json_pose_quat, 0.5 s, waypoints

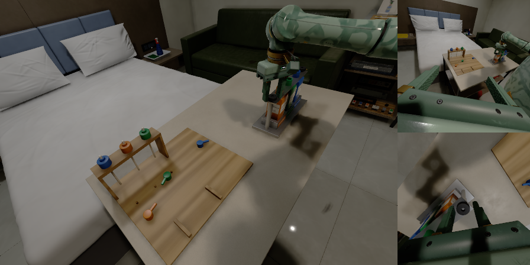R 79 -621 165, 0 -1 -100, 98 19 0, 42. L 395 108 425, 14 -93 -35, -99 -13 -6, 110. Base. Camera 350 -117 509, -1 -74 -67, -99 12 -12
{"right": {"position": [0.079, -0.621, 0.165], "rotation": [0.002, 0.636, 0.772, -0.003], "gripper": 0.042}, "left": {"position": [0.395, 0.108, 0.425], "rotation": [0.358, 0.607, -0.553, 0.444], "gripper": 0.110}, "base": [0.000, 0.000, 0.000]}

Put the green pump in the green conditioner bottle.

{"right": {"position": [0.079, -0.622, 0.168], "rotation": [0.000, 0.155, 0.988, -0.002]}, "base": [0.000, 0.000, 0.001]}
